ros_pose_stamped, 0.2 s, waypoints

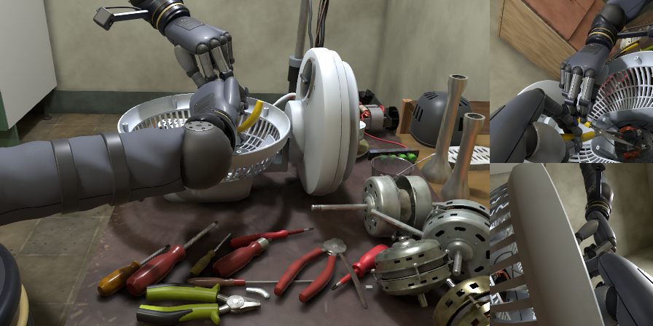R 671 25 120, 47 70 -54, -38 71 60, 26, tips 15 26 124, 23 68 126, 6 67 125, -10 40 66, -22 39 60. L 638 82 146, 34 -15 -93, -60 73 -34, 1, tips 15 -38 123, 22 -51 123, 7 -59 126, -10 -43 56, -22 -42 51. Camera 666 -646 396, 3 89 -45, 100 -2 2
right_pose: {position: {x: 0.6711, y: 0.0247, z: 0.1199}, orientation: {x: -0.086, y: 0.873, z: 0.372, w: 0.304}}
right_gripper: {position: 0.0260}
right_thumb: {thumb_x: 0.0145, thumb_y: 0.0264, thumb_z: 0.1245}
right_index: {index_x: 0.0233, index_y: 0.0677, index_z: 0.1256}
right_middle: {middle_x: 0.0064, middle_y: 0.0670, middle_z: 0.1253}
right_ring: {ring_x: -0.0101, ring_y: 0.0401, ring_z: 0.0665}
right_little: {little_x: -0.0215, little_y: 0.0392, little_z: 0.0598}
left_pose: {position: {x: 0.6384, y: 0.0820, z: 0.1461}, orientation: {x: -0.344, y: 0.919, z: -0.135, w: 0.136}}
left_gripper: {position: 0.0014}
left_thumb: {thumb_x: 0.0148, thumb_y: -0.0384, thumb_z: 0.1235}
left_index: {index_x: 0.0223, index_y: -0.0506, index_z: 0.1231}
left_middle: {middle_x: 0.0069, middle_y: -0.0588, middle_z: 0.1256}
left_ring: {ring_x: -0.0104, ring_y: -0.0430, ring_z: 0.0557}
left_little: {little_x: -0.0219, little_y: -0.0416, little_z: 0.0509}

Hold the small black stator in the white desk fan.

right_pose: {position: {x: 0.6749, y: 0.0308, z: 0.1161}, orientation: {x: -0.087, y: 0.873, z: 0.371, w: 0.305}}
right_gripper: {position: 0.0262}
right_thumb: {thumb_x: 0.0146, thumb_y: 0.0260, thumb_z: 0.1245}
right_index: {index_x: 0.0233, index_y: 0.0676, index_z: 0.1256}
right_ring: {ring_x: -0.0102, ring_y: 0.0401, ring_z: 0.0658}
right_little: {little_x: -0.0212, little_y: 0.0394, little_z: 0.0598}
left_pose: {position: {x: 0.6380, y: 0.0819, z: 0.1464}, orientation: {x: -0.344, y: 0.919, z: -0.136, w: 0.136}}
left_gripper: {position: 0.0000}
left_thumb: {thumb_x: 0.0138, thumb_y: -0.0513, thumb_z: 0.1185}
left_index: {index_x: 0.0228, index_y: -0.0501, index_z: 0.1235}
left_middle: {middle_x: 0.0057, middle_y: -0.0458, middle_z: 0.1187}
left_ring: {ring_x: -0.0106, ring_y: -0.0434, ring_z: 0.0555}
left_little: {little_x: -0.0215, little_y: -0.0415, little_z: 0.0508}
